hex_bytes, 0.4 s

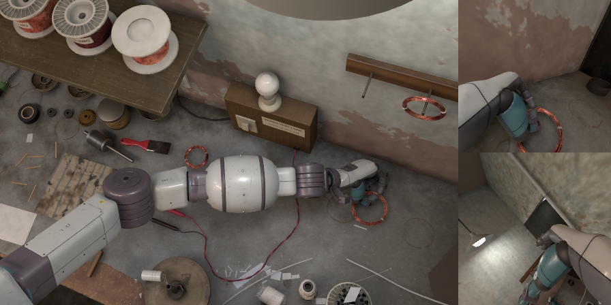R -57 626 -251, -10 17 98, 97 -21 14, 119, tips 21 -14 152, 30 130 154, 6 130 155. L 208 1415 410, 47 80 -36, -61 0 -80, 0, tips 25 -45 133, 27 -68 135, 8 -56 79. Camera 1417, -13 92 37, 99 14 0

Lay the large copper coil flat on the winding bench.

8008008008008008000008008008008008008008008008007F47FF814800800800FFF800800800800800800800800800
